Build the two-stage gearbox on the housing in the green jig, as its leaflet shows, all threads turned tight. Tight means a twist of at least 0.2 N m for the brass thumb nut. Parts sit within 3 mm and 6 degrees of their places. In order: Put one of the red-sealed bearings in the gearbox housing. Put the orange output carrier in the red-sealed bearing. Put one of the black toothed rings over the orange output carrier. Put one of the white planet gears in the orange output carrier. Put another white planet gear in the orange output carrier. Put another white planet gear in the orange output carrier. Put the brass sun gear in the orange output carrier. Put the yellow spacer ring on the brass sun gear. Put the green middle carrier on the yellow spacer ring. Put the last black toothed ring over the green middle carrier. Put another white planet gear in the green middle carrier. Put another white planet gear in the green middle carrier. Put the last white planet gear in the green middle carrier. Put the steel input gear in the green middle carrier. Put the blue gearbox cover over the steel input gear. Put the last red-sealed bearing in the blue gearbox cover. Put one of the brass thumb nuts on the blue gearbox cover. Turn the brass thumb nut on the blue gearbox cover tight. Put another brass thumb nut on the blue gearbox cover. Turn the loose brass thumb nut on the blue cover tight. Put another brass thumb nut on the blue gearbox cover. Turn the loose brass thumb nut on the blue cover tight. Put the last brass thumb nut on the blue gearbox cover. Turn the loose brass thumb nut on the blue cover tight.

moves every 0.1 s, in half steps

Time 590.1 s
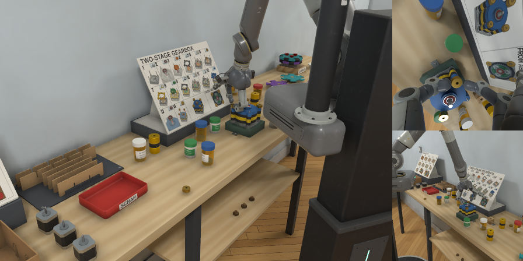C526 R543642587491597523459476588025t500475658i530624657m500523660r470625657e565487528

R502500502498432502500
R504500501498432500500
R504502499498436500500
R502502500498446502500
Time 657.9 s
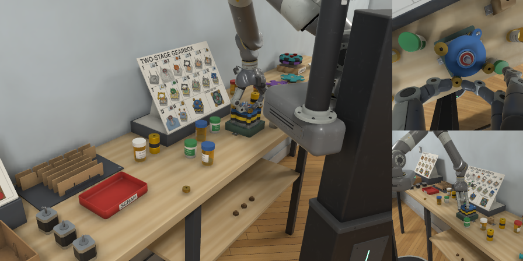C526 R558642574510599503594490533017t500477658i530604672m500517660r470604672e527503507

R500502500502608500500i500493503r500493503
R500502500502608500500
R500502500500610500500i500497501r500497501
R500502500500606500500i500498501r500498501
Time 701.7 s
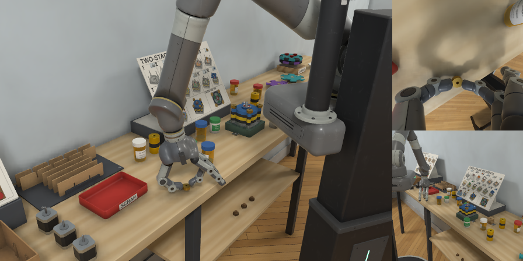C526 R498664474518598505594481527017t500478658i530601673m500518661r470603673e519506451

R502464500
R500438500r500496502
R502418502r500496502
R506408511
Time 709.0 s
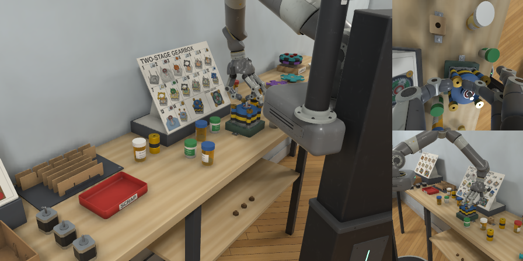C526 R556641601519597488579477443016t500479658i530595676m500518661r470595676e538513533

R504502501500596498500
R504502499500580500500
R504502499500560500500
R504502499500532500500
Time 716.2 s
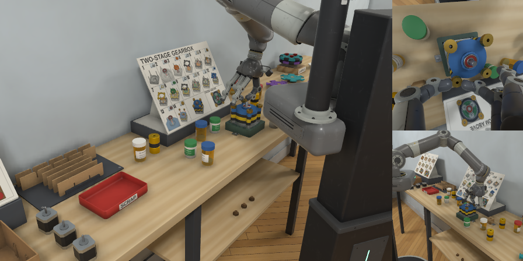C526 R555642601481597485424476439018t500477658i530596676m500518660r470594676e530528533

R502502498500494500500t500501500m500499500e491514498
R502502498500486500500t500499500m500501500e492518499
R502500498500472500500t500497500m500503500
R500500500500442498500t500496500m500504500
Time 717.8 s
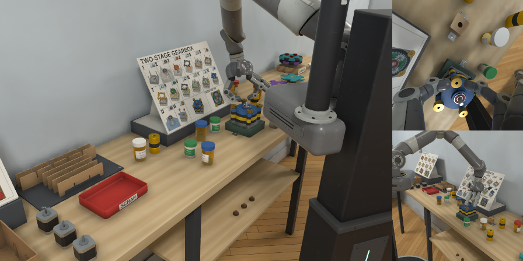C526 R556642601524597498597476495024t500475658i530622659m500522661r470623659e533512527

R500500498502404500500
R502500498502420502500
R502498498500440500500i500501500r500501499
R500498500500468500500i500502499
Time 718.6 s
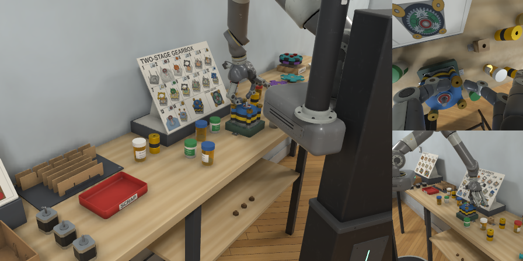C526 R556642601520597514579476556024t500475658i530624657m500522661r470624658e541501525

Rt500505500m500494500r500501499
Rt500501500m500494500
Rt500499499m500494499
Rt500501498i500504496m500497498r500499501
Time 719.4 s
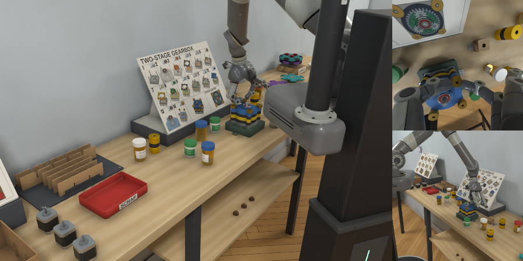C526 R556642601520597514580476555018t500476658i530614666m500517660r470618662e540502525

R500500500500534500500i500498501m500492496r500492506
R502500500500556500500i500498501r500492505
R502502502500582500500i500496502r500492505
R502502502500602500500t500506497i500492505r500492505
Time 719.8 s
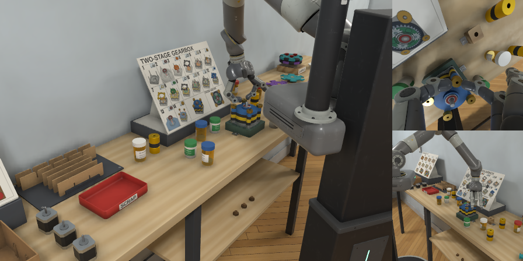C526 R556642601524597504596476516017t500477658i530610668m500517661r470608669e534508525

R502502502500608500500i500492505r500492505
R502502502500610500500i500492505r500492505
R504502501500610500500
R504502501500610500500
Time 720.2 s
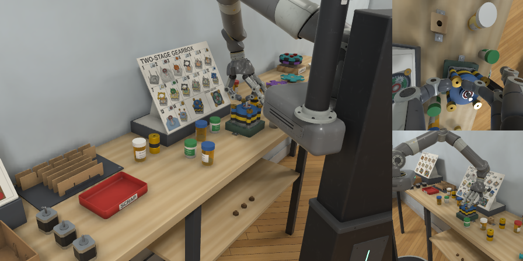C526 R556642601519597485576476439017t500477658i530601674m500517661r470599675e530520530

R504502499500610500500
R504502499500612500500
R504502499500610500500
R504502499500610500500
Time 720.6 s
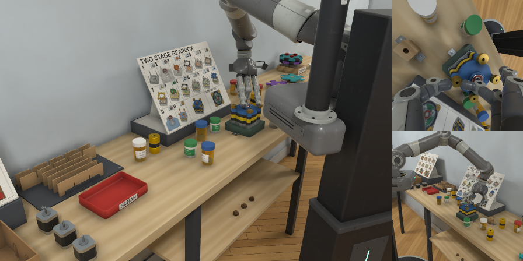C526 R555642601501597476504476403017t500477658i530600674m500518661r470598675e531526534

R504502497500610500500
R504502497500606500500
R504502497500588500500
R504502497498566500500e484516489
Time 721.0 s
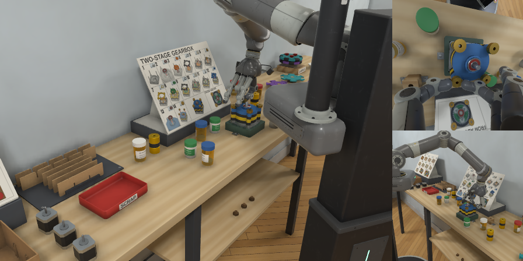C526 R555642601484597482435476428018t500477658i530600674m500518661r470598675e529530534

R504500497498536500500
R502500498500512500500
hold
hold
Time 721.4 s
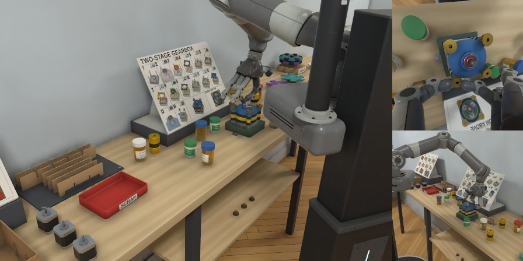C526 R555642601481597485424476440017t500477658i530600674m500518661r470598675e527531533

R502500498500496500500t500504498m500493496
R502500498500494500500t500501499m500498499
R502500498500486500500t500499500m500501500
R502500498500472500500t500498500m500502500
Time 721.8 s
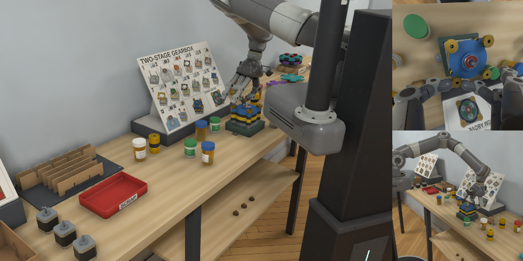C526 R555642601482597484427476436018t500476658i530600674m500518661r470598675e528531533

R500500500500440500500t500496500m500504500
R500500500500412500500
R500500500500400500500t500498500i500503498m500504500r500503498
R498500500500398500500t500501500i500513492m500502500r500515491
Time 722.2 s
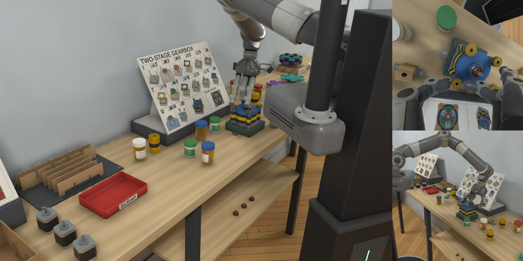C526 R556642601494597476476476406025t500473658i530601674m500522661r470598675e531528535

R498500500500400498500i500515491r500516490e496490491
R500500500500400498500t500502500i500514490r500516489
R498498500500400500500i500509493r500513490
R498498500500400500500i500509492
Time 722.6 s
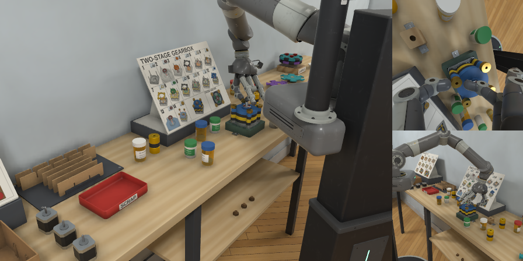C526 R556642601510597478541475412025t500475658i530615666m500523661r470616664e531524532

R500500498502400500500m500500499r500506495
R500500498502400500500i500508493
R500500498500400500500i500505496
R500500498500400500500i500505496
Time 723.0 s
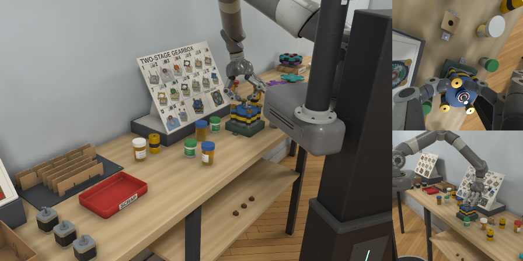C526 R556642601522597492591476467024t500475658i530621661m500523660r470623658e531515527

R502500498502400500500
R502498498502404500500i500501499
R502498498502420500500i500501499
R500500500500440500500
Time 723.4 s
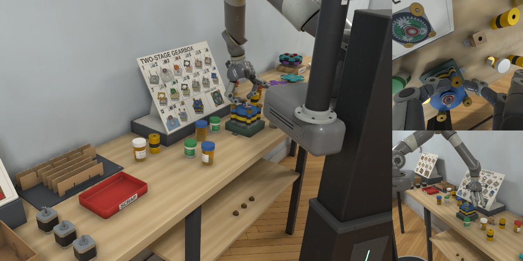C526 R556642601521597511586476544024t500475658i530622659m500523660r470623658e537504524

R500500500500468500500i500502498
hold
hold
Ri500503497
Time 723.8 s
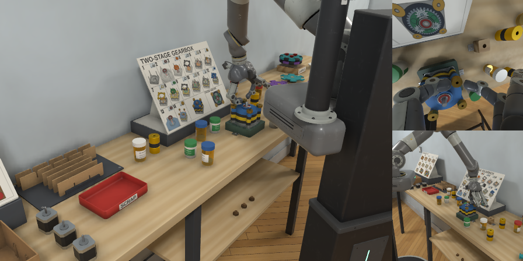C526 R556642601520597514579476557024t500475658i530622660m500523660r470623658e540502525

Rt500504500m500496500r500501499
Rt500505500m500495500
Rt500500499r500501499
Rt500499499m500495500
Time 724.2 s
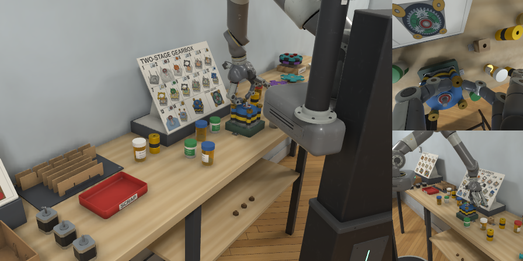C526 R556642601520597514579476556018t500477658i530621660m500519660r470624657e540502525

Rt500500499m500499500
Rt500503499i500502498m500497498r500498502
Rt500505498i500498502m500495497r500493506
Rt500506498i500494505m500494497r500493506
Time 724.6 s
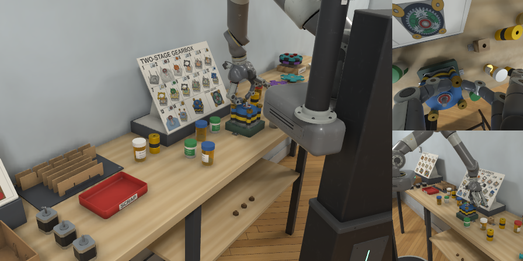C526 R556642601520597514579476556018t500476658i530620661m500518660r470622659e540502525

Rt500506498i500492506m500492497r500492506
R500500500500506500500i500492506m500492496r500492506
R502500502500514500500i500494504r500492506
R502500502500534500500i500494504r500492505
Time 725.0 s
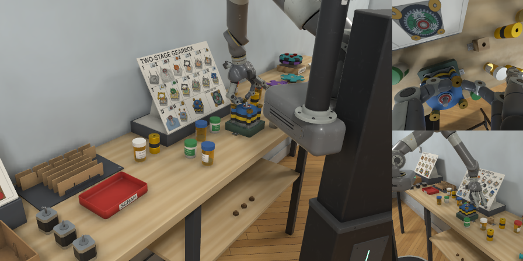C526 R556642601520597513582476552018t500477658i530611668m500518660r470612667e539503525

R502500502500558500500i500494504r500492505
R502500502500584500500i500494503r500492505
R502500502500602498500r500492505
R502500502500610498500i500497502r500493504
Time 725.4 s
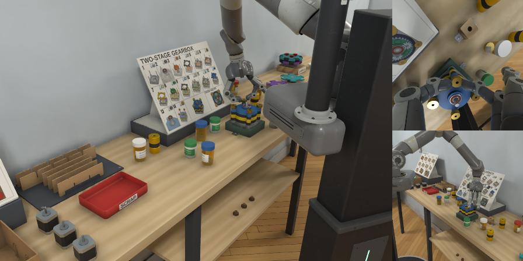C526 R556642601524597501597476507018t500477658i530604672m500518660r470604672e531513525

R502500502500610500500i500495503
R504500501502610500500
R504500501500612500500i500499501r500498501
R504500499500610500500i500499500
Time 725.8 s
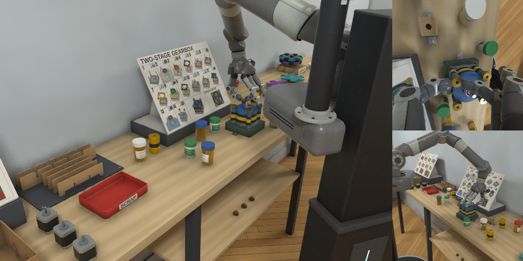C526 R556642601515597481561476425018t500477658i530600675m500518660r470598675e530523531

R504502499500610500500i500501499
R504502499500612500500
R504500499500612500500i500499500r500499500
R504500497498610500500
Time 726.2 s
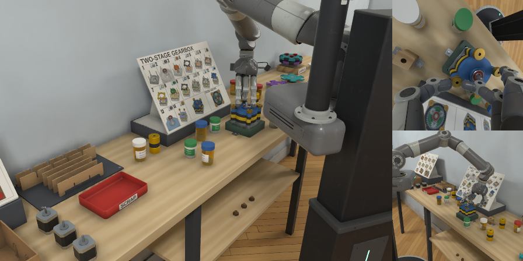C526 R555642601496597477484476404018t500477658i530600674m500518660r470597676e530529534

R504500497498606500500i500497501r500499500
R504500497500590500500i500496501r500498500
R504500497500568500500
R502500498500536500500
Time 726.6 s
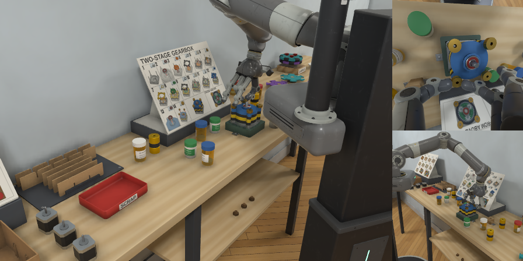C526 R555642601482597484427476436018t500477658i530595676m500518660r470594676e527532533

hold
hold
Rt500504498m500494497
R502500498500496500500t500501499m500498499
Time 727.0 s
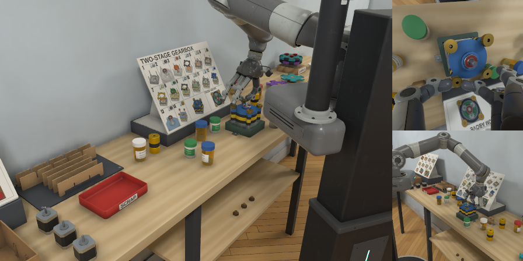C526 R555642601481597485425476439018t500477658i530595676m500518661r470594676e527532533

R502500498500486500500t500499500m500501500
R502500498500472500500t500498500m500502500
R500500500500440500500t500496500m500504500
R498500500500412500500t500497500
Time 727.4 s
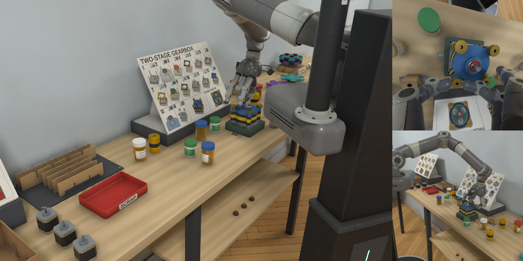C526 R556642601487597480450476417023t500474658i530595676m500520661r470594676e529530534

R500500500500402498500i500504498m500503500r500504498
R500500500500400498500t500501500i500517491r500514493
R498498500500398500500i500520489r500522488
R498498500500398500500i500516490r500520488
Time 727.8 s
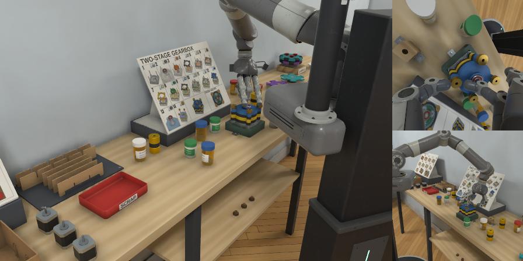C526 R556642601505597477523476406025t500474658i530612667m500523661r470612667e531526534

R498500500500400500500i500513491r500514490
R498500498500400498500i500509493r500508494
R500500498500400498500i500507495r500505496
R500500498500400500500
